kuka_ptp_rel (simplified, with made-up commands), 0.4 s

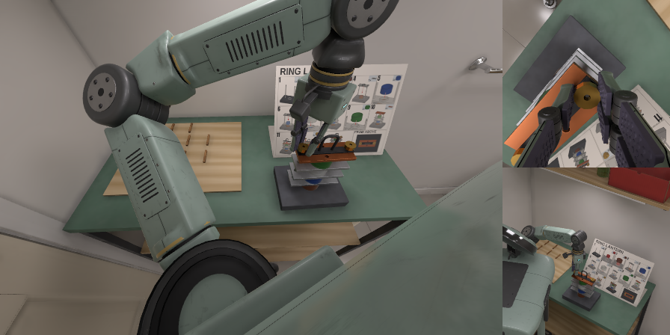R joints -11 110 56 118 55 108 132, 420 -276 202, 1 0 -100, 95 32 1, 23. Torso joints 618. Base. Head -27 52. Camera 223 -34 480, 55 -28 -79, -45 -89 0

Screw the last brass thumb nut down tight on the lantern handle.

PTP_REL {A1 -3.20, A2 4.78, A3 2.09, A4 -0.18, A5 -2.59, A6 -4.32, A7 -19.56}
GRIP(38.1)
